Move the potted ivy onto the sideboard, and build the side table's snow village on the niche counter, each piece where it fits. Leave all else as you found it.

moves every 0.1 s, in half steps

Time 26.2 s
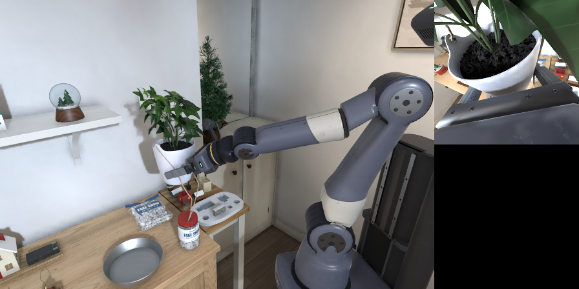C522 R465582420415543530533500594103e591525384

R486502490501504502500
R483506489500506500500
R480508486500508500500
R475508483499508503500
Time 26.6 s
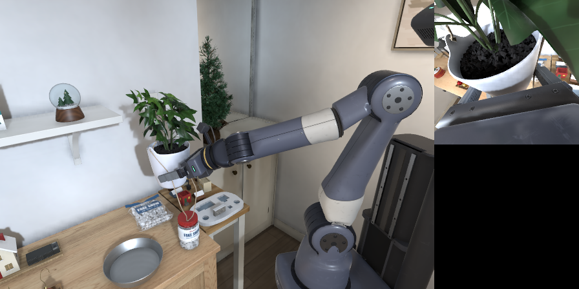C522 R461584417416543534537500593103e587524387

R467510478499510503500
R458514470500514500500
R443520459500518500500
R430526446501522502500
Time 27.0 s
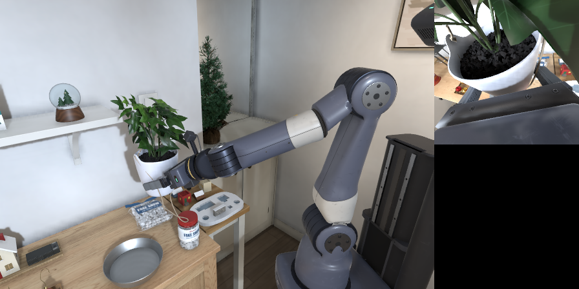C522 R452587411420543542547500588103e573522389

R422530442501526502500
R422530441500526500500
R424530440500526500500
R424530440500526500500
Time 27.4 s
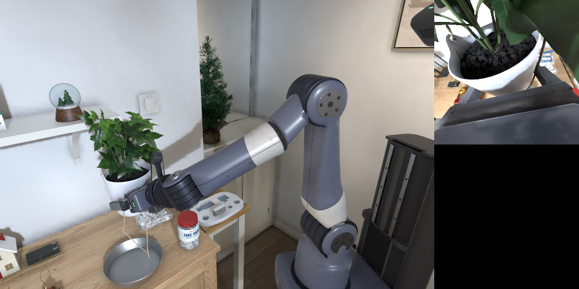C522 R434594398430542558564500577103e546526383

R426526446501524502500
R426524452501522502500
R426532458501522502500
R427544466500520500500
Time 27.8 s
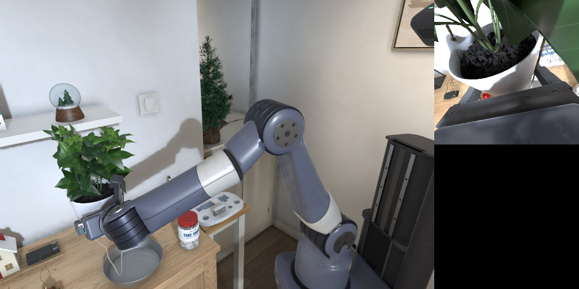C522 R418601387442542570577500564103e523538371

R438552492500514500500
R452554519498508501500
R456560545
R457564560501500502500
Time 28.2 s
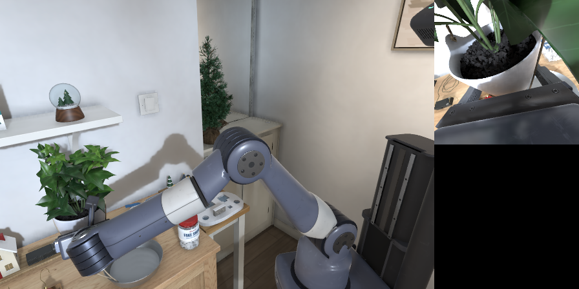C522 R405614389448543574582500557103e508550369

R454570569
R454568569
R455570571
R456568568
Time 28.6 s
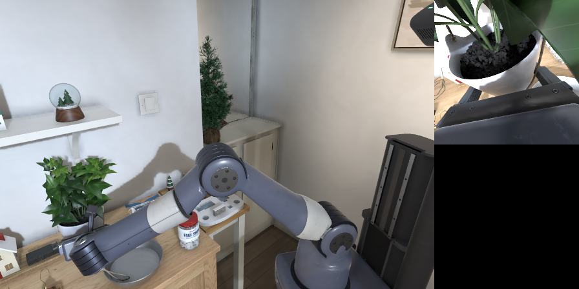C522 R395630404448542574582500557103e497561374

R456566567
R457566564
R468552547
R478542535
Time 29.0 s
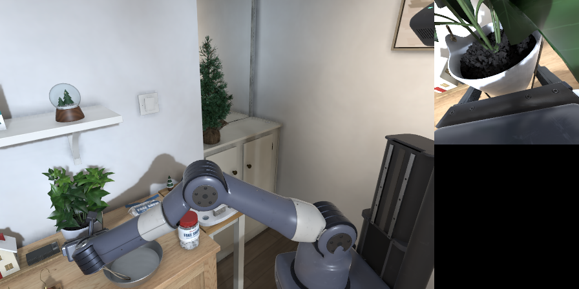C522 R386645417448542574582500557103e488574380

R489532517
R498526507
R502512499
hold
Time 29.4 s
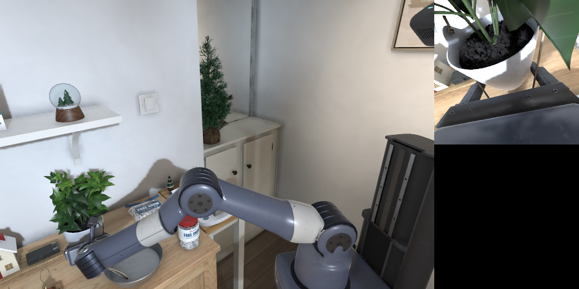C522 R385650419448542574582500557093e486579381

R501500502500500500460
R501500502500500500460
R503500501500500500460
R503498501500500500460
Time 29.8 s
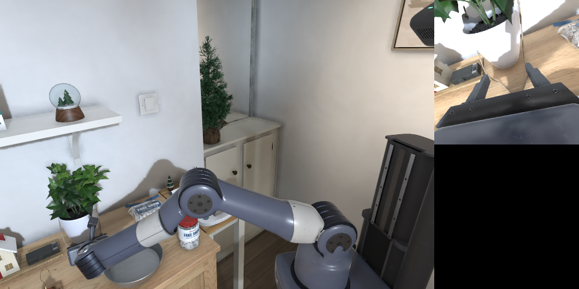C522 R385651419448542574582500557075e486579381

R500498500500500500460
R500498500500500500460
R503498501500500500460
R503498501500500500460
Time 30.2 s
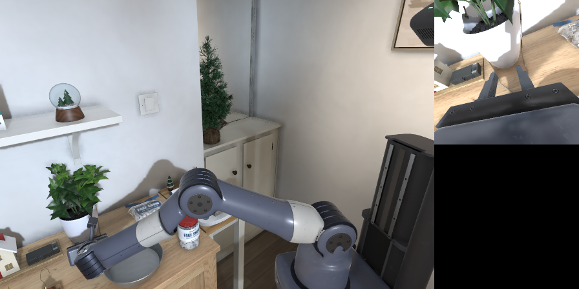C522 R385651419448542574582500557039e486579381

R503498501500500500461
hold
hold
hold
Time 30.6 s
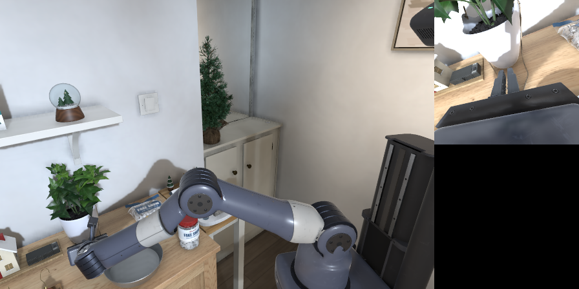C522 R385651419448542574582500557003e486579381

hold
R500498500500500500540
R500498500500500500540
R503498501500500500540
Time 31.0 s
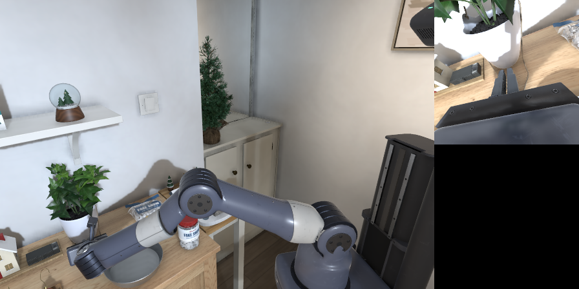C522 R384651419448542574582500557006e486579381

R503498501500500500540
R503498501501500502540
R502500499500500500540
R502500499500500500540
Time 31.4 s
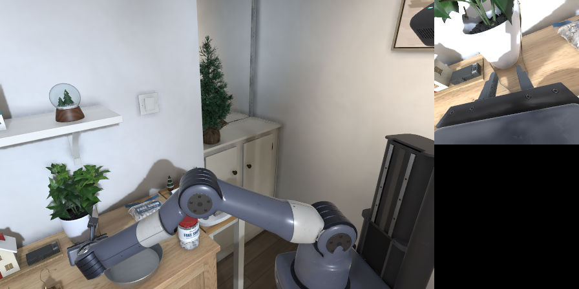C522 R385651419448542574582500557046e486579381

R501498502498500501540
R503498501500500500540
R503498501500500500540
R502498499500500500537
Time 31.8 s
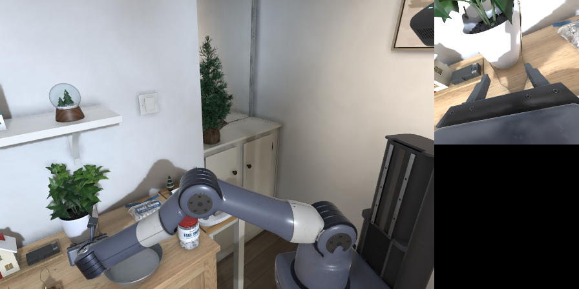C522 R385651419448542574582500557082e486579381

hold
hold
hold
hold
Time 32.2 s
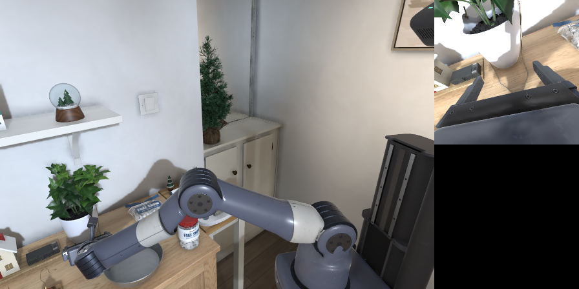C522 R385651419448542574582500557110e486579381

hold
R499498504
R485496522500498500500
R470496542500496500500
R460496556500496500500
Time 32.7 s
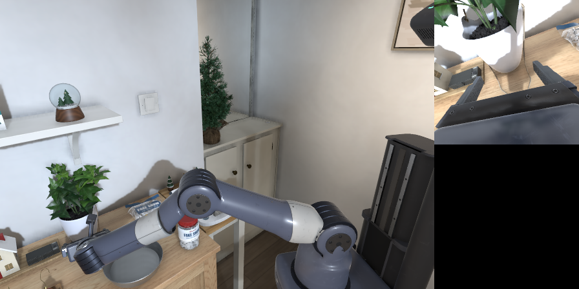C522 R381650424447542574581500558110e485581384

R457498560
R465500551500498500500
R473500539
R478500533
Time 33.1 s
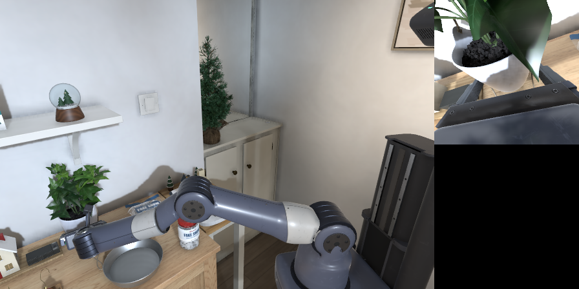C522 R373650435446542573581500559110e482590390

R481500526
R491500516
hold
hold
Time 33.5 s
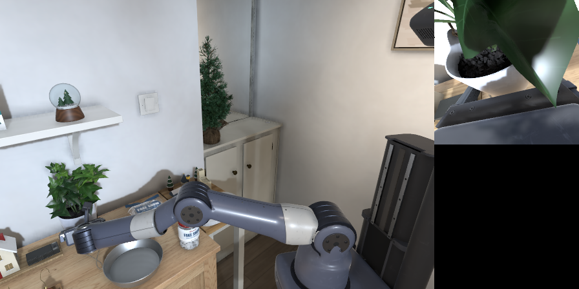C522 R370651438446542573580500559110e481595392

R502498499500500500460
R502498499500500500460
R502498499500500500460
R502498499498500501490
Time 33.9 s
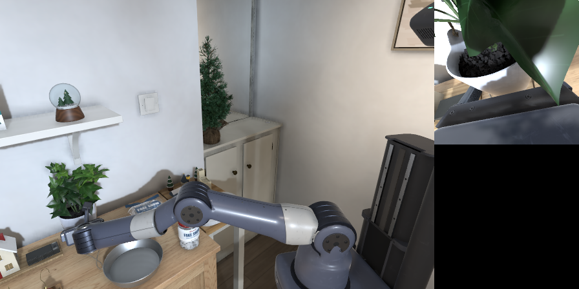C522 R370651438446542573580500559102e481595392

R502496499500500500490
R505488496500500500490
R509478490
R519478481
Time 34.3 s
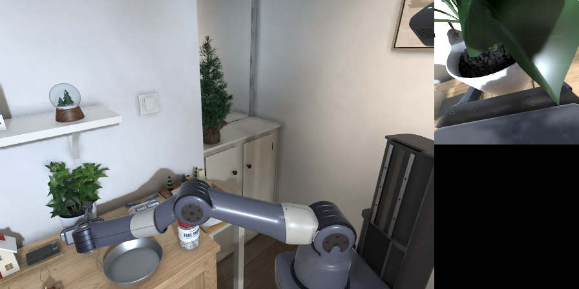C522 R371649437446543573580500559102e482592391

R527488476
R526494476
R521496480
R512498487
